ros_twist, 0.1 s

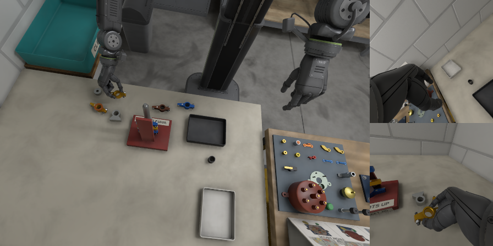R 436 -515 60, 25 45 -86, 76 -64 -12, 13, tips 12 21 104, 14 56 106, 5 36 54, -8 34 50, -18 33 45. L 544 1 360, 0 0 -100, -100 0 0, 26, tips 12 -13 105, 13 -65 105, 5 -37 62, -9 -34 56, -18 -33 50. Base. Camera 823 -266 748, -40 5 -91, -11 99 11

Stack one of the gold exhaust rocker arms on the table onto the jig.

right_twist: {linear: {x: 0.027, y: 0.052, z: 0.135}, angular: {x: 0.36, y: 0.42, z: 0.00}}
right_gripper: {position: 0.000}
right_thumb: {thumb_x: 0.000, thumb_y: 0.000, thumb_z: 0.000}
right_index: {index_x: 0.000, index_y: 0.000, index_z: 0.000}
right_middle: {middle_x: 0.000, middle_y: 0.005, middle_z: -0.010}
right_ring: {ring_x: 0.000, ring_y: 0.000, ring_z: 0.000}
right_little: {little_x: 0.000, little_y: 0.000, little_z: 0.000}
left_twist: {linear: {x: 0.000, y: 0.000, z: 0.000}, angular: {x: 0.00, y: 0.00, z: 0.00}}
left_gripper: {position: 0.026}
left_thumb: {thumb_x: 0.000, thumb_y: 0.000, thumb_z: 0.000}
left_index: {index_x: 0.000, index_y: 0.000, index_z: 0.000}
left_middle: {middle_x: 0.000, middle_y: 0.000, middle_z: 0.000}
left_ring: {ring_x: 0.000, ring_y: 0.000, ring_z: 0.000}
left_little: {little_x: 0.000, little_y: 0.000, little_z: 0.000}
cmd_vel: {linear: {x: 0.000, y: 0.000}, angular: {z: 0.00}}
